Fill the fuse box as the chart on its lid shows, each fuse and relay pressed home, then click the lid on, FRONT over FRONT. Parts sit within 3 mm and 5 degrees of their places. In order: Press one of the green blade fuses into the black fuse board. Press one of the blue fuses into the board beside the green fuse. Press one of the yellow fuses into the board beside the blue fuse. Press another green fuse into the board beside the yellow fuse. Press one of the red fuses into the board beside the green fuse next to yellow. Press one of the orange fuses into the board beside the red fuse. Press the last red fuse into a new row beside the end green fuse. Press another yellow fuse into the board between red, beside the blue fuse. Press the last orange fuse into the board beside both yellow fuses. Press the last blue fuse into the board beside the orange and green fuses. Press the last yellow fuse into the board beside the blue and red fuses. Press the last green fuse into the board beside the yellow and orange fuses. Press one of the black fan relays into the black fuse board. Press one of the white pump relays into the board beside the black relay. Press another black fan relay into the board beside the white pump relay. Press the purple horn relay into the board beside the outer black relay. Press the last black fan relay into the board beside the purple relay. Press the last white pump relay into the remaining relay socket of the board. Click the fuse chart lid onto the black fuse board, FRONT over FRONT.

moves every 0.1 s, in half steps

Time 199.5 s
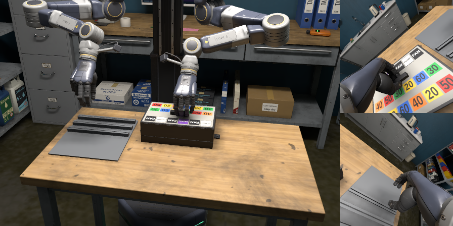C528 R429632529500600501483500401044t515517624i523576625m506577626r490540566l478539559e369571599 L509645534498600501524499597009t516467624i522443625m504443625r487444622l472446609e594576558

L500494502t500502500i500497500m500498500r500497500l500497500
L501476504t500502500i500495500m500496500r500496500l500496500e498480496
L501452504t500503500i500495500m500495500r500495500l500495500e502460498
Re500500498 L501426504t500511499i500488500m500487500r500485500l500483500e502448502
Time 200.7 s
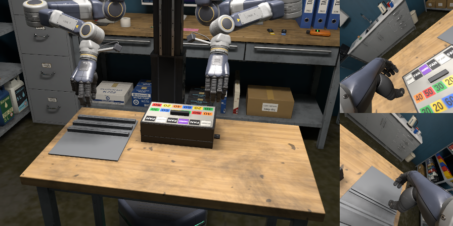C528 R430631529500600501483500401044t515517624i523576625m506577626r490540566l478539559e369570599 L535623523499600501519500598050t515486624i521421625m504421625r487420622l473418609e611559586

L563500474e511500539
L542498482e505500522
L525498491498498500500e502498512
L516500496e499500504
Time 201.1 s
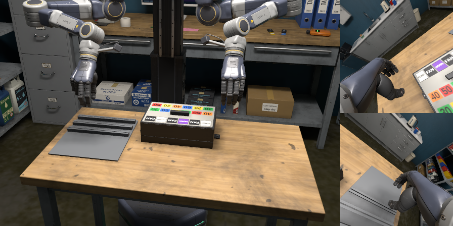C528 R430631529500600501483500401044t515517624i523576625m506577626r490540566l478539559e369570599 L548623517500600500517500599050t515486624i521421625m504421625r487420622l473418609e613558593

L512500496
hold
hold
hold
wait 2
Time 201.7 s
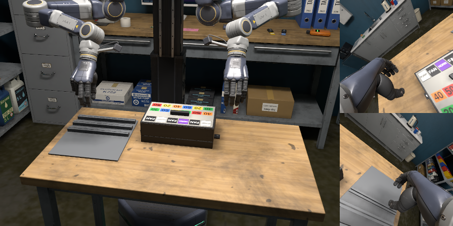C528 R430631529500600501483500401044t515517624i523576625m506577626r490540566l478539559e369570599 L549623516500600499517501599050t515486624i521421625m504421625r487420622l473418609e613558594

L499498504
hold
L498498502
hold
hold
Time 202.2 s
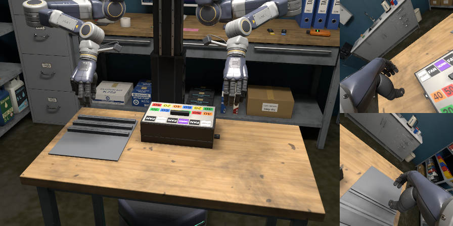C528 R430631529500600501483500401044t515517624i523576625m506577626r490540566l478539559e369570599 L549623516500600499517501599050t515486624i521421625m504421625r487420622l473418609e613558594

hold
hold
hold
hold
